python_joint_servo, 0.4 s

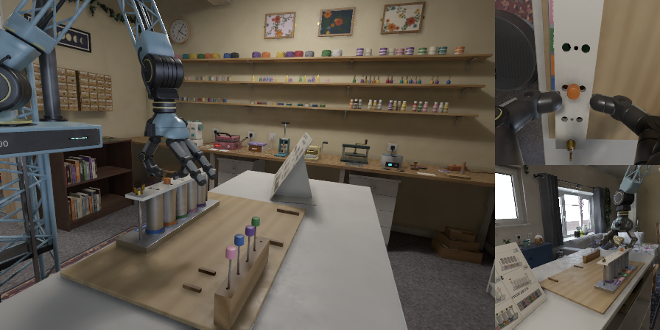R joints -53 30 -42 128 40 34 -25, 540 161 173, 2 4 -100, 100 9 2, 33, tips 0 -31 158, 30 123 158, 0 25 160, -30 124 158. Torso joints 591. Base. Camera 1042 -391 369, -42 88 -21, 90 44 5
arm.servo_j([-0.932, 0.523, -0.736, 2.232, 0.705, 0.593, -0.430])
arm.gripper.move(0.033)
arm.move_thumb(0.000, -0.031, 0.158)
arm.move_index(0.030, 0.123, 0.158)
arm.move_middle(0.000, 0.025, 0.160)
arm.move_ring(-0.030, 0.124, 0.158)
torso.move(0.591)
base.move(0.000, 0.000, 0.000)

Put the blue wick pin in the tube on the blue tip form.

arm.servo_j([-0.834, 0.586, -0.765, 2.081, 0.669, 0.705, -0.465])
arm.gripper.move(0.029)
arm.move_thumb(0.000, -0.027, 0.158)
arm.move_index(0.030, 0.124, 0.157)
